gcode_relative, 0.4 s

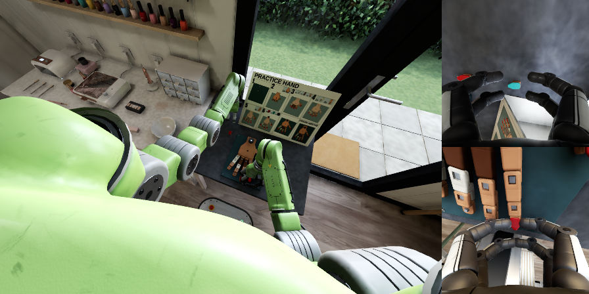R 297 -43 26, -30 5 -95, 21 -97 -12, 11, tips 19 -13 130, 18 14 130, -18 5 130, -18 -5 130. L 643 180 29, 0 0 -100, 97 24 0, 36, tips 18 26 131, 18 -26 131, -18 -26 131, -18 26 131. Base. Camera 91 24 760, 41 17 -90, 38 -93 0

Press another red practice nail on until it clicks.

T1 G91 G1 X-0.7 Y-0.3 Z0.5 A0.0 B0.0 C0.0 S15.8
T1 M100 (thumb) 0.3 -11.8 5.0
T1 M100 (index) 0.0 14.1 6.5
T1 M100 (middle) 0.0 15.7 8.6
T1 M100 (ring) 0.0 -15.9 8.7
T2 G91 G1 X0.0 Y0.0 Z0.0 A0.0 B0.0 C0.0 S35.6
